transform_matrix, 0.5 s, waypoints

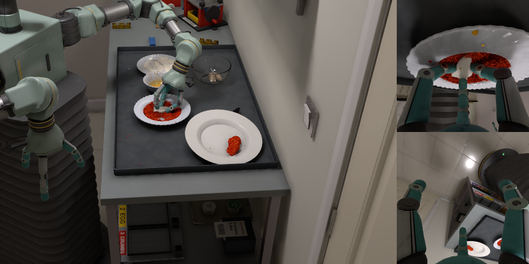R 417 -320 229, 0 0 -100, -50 86 0, 142, tips 0 -82 147, 71 41 147, -71 41 147. L 353 349 31, -21 -46 -86, 97 3 -26, 31, tips 0 25 146, 20 -12 146, -19 -11 146. Base. Camera 1189 -1067 1108, -35 73 -59, 89 46 3
right matrix: -0.863 -0.504 -0.002 0.417 -0.504 0.863 0.002 -0.320 0.001 0.002 -1.000 0.229; gripper: 0.142; thumb: 0.000 -0.082 0.147; index: 0.071 0.041 0.147; middle: -0.071 0.041 0.147
left matrix: -0.146 0.966 -0.213 0.353 0.887 0.033 -0.460 0.349 -0.438 -0.256 -0.862 0.031; gripper: 0.031; thumb: 0.000 0.025 0.146; index: 0.020 -0.012 0.146; middle: -0.019 -0.011 0.146
base: 0.000 0.000 0.000

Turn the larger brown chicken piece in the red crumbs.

right matrix: -0.863 -0.504 -0.002 0.416 -0.504 0.863 0.003 -0.320 0.000 0.003 -1.000 0.229; thumb: 0.000 -0.083 0.147
left matrix: -0.151 0.957 -0.249 0.350 0.847 -0.004 -0.531 0.344 -0.509 -0.291 -0.810 0.039; gripper: 0.049; thumb: 0.000 0.032 0.147; index: 0.030 -0.017 0.146; middle: -0.027 -0.016 0.147
